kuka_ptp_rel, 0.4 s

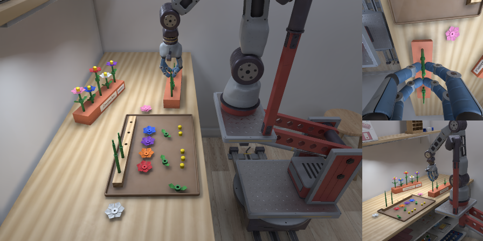R joints 6 -2 139 -15 44 8, 605 -77 169, -1 -18 -98, 100 -5 0, 4, tips 18 -9 147, 18 12 147, -18 7 146, -18 -7 146. Torso joints 358. Base. Camera 576 927 658, -1 -80 -60, -100 1 1

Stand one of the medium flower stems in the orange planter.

PTP_REL {A1 -0.01, A2 1.84, A3 1.38, A4 -0.95, A5 -3.11, A6 1.29}
GRIP(0.0)
